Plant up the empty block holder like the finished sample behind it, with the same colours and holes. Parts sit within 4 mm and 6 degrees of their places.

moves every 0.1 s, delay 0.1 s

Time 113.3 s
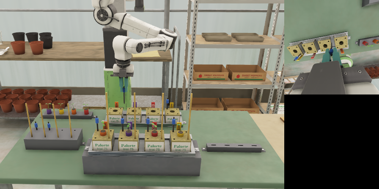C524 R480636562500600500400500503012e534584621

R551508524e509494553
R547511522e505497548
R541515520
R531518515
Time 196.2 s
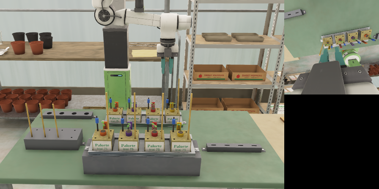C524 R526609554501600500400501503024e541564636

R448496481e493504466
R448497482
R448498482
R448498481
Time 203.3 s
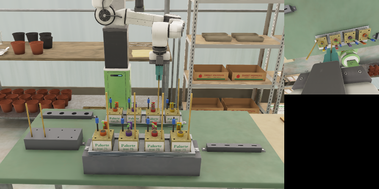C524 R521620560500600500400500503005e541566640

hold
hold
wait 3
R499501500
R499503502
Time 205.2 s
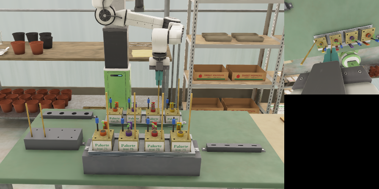C524 R521627562500600500400500503005e541571642

R500505500
R500506500
R500506500
R499505500
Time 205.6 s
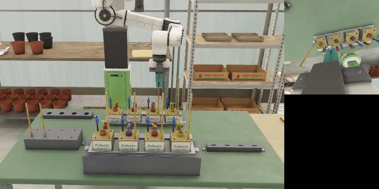C524 R521630562500600500400500503005e541572642

hold
R500501500
hold
hold
R500500500500500500519
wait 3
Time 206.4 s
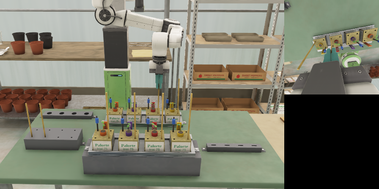C524 R521631562500600500400500503005e540573642

hold
hold
hold
hold
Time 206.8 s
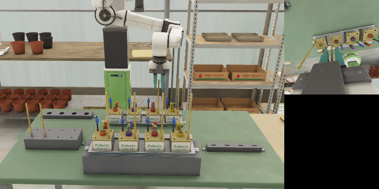C524 R521631562500600500400500503024e540573642

R500498500
R500488500
R499475500e503484499
R499465500e504477499
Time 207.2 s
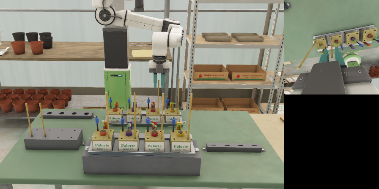C524 R521630562500600500400500503024e541572642

R497460500
R485465495
R470474488
R458483483
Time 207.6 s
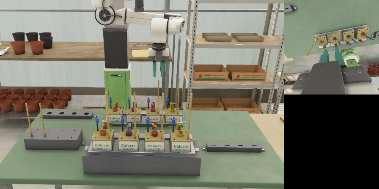C524 R518614561500600500400500503024e542564640

R451488481e493506459
R448492480e490510455
R448494479
R448496480
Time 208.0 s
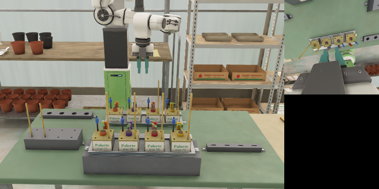C524 R498609553500600500400500503024e539564624

R448497480e482506454
R448498480
R448499480
R448500480e475491456
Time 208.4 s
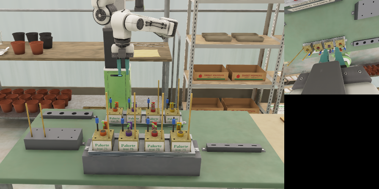C524 R476607545500600500400500503024e531566604

R449501480e473489458
R449501480e469494459
R448502479e465498460
R448502480e463491462
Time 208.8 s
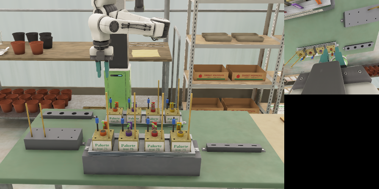C524 R454608537500600500400500503024e519563585

R448503480e462491465
R448504480
R449505480
R449506480
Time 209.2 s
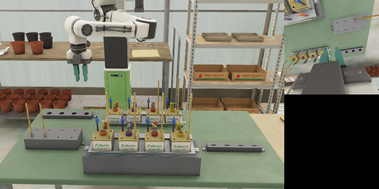C524 R432609528500600500400500503024e502560569

R449508480e453501476
R449510480e452500479
R450512481e451501482
R452517482e452506486
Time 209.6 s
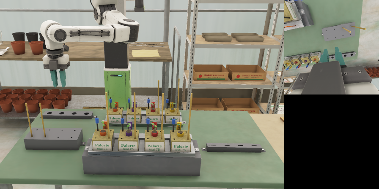C524 R410612519500600500400500503024e481561559

R455522483e454510490
R469531488e467515495
R485538493e483521500
R497539498e494526503
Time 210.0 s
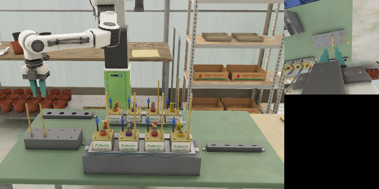C524 R391622513501600500400500503024e462565555

R500537500e499522504
R500529500e499516503
R501519500
R500509500
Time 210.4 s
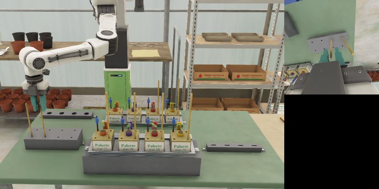C524 R390637512500600500400500503024e460574556

hold
hold
hold
R500499500500500500476
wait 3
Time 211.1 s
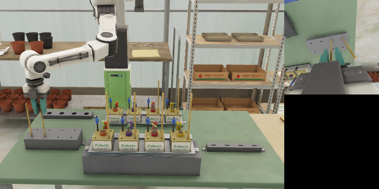C524 R390640512500600500400500503024e460575556

hold
hold
hold
hold
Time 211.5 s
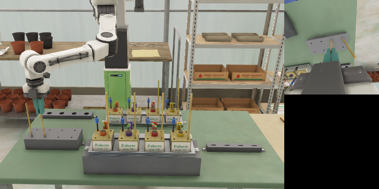C524 R390640512500600500400500503005e460575556

R500494501
R500481501
R500467500
R500457500
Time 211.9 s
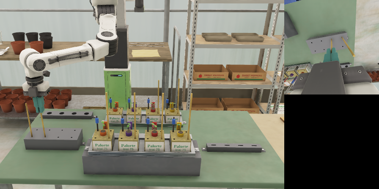C524 R390636512500600500400500503005e460574556

R508455504e511476498
R523461511e527479502
R537471517e541486507
R545479521
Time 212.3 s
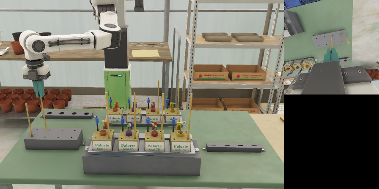C524 R395619514500600499400500503005e466565555

R548485524
R550489525
R551492525e550501524
R552494525e547499526
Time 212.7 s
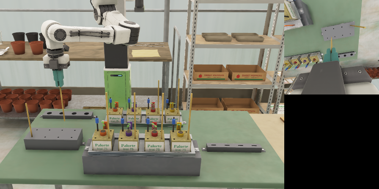C524 R414612523500600499400500503005e487564562

R551495525e547500530
R551497525e545500533
R551498525e543501536
R552499524
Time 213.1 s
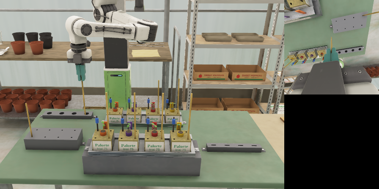C524 R436609534500600499400500503005e507563574

R551499524
R551500525
R551502525
R551503524e529503549
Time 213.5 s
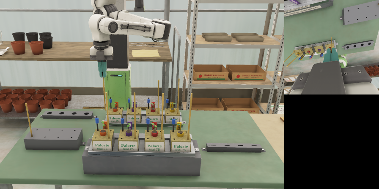C524 R458609544500600500400500503005e524565592

R550505524e527497552
R550507524e523494552
R548510523e519500552
R543514521e514499547
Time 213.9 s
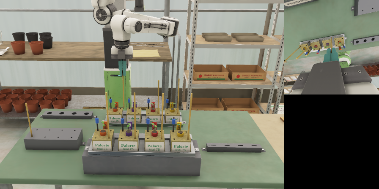C524 R480611554500600500400500503005e536565614

R533517516e509501537
R521519510e504506523
R510517504e501508511
R503509501
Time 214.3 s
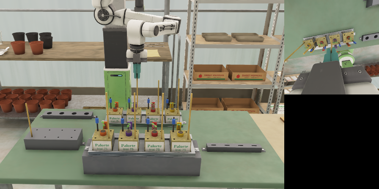C524 R495618561500600500400500503005e540567630

R500503500
hold
hold
hold
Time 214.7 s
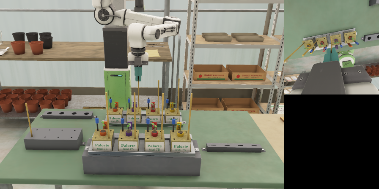C524 R496621561500600500400500503005e540568631

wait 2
R500501501
R500503503
R500504504
R500503504
R500503503
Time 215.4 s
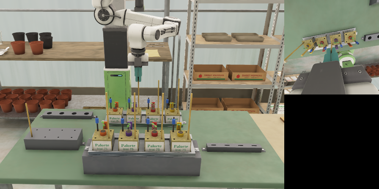C524 R496622562500600500400500503005e540569631

R500504502
R500505501
R500505500
R500506500
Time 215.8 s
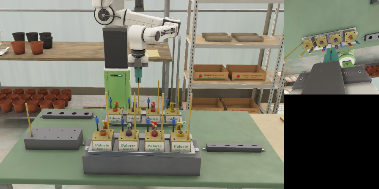C524 R496624563500600500400500503005e540570632

R499506500
R499505501
R500505500
R500506500
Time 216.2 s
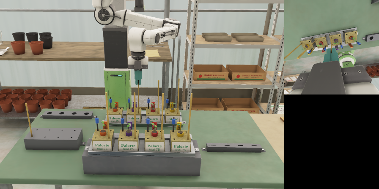C524 R495627563500600500400500503005e540571633

R500506500
R500505500
R500505500
R500505501
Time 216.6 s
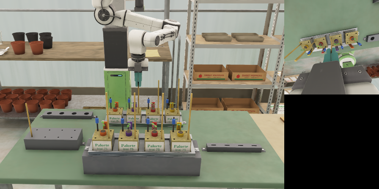C524 R495629563500600500400500503005e539573633

R500505501
R500504500
hold
R500500500
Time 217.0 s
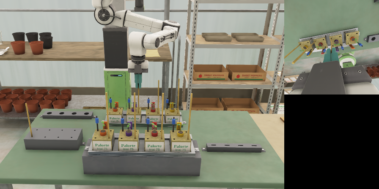C524 R496631563500600500400500503005e539574633

hold
hold
hold
hold
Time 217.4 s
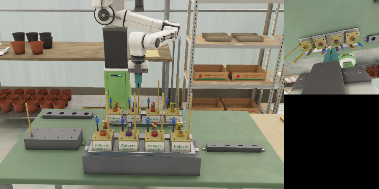C524 R496631563500600500400500503005e539574633

hold
R500500500500500500519
hold
hold
hold
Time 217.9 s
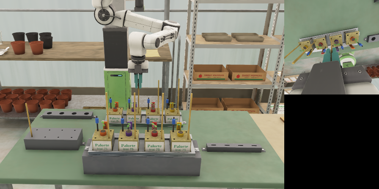C524 R496631563500600500400500503013e539574633

hold
hold
R500499500
R500489500
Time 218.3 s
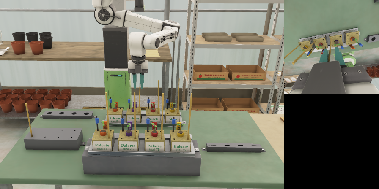C524 R496631563500600500400500503024e539574633

R500477500
R500465500
R499457500
R490460496
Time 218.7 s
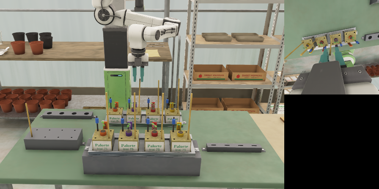C524 R496620563500600500400500503024e540570632

R478469491e497490475
R465479485e491502461
R456485482
R451490479
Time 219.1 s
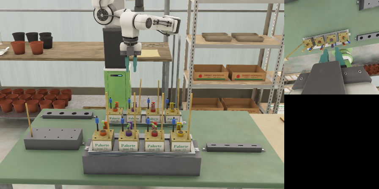C524 R485608558500600500400500503024e538565622

R451493479
R450496479
R450497479
R450497478
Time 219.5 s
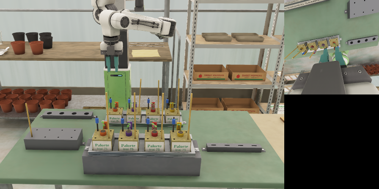C524 R464605550500600500400500503024e530564600

R450498478
R450500479e465495459
R450501479e464486462
R450501479e463484465
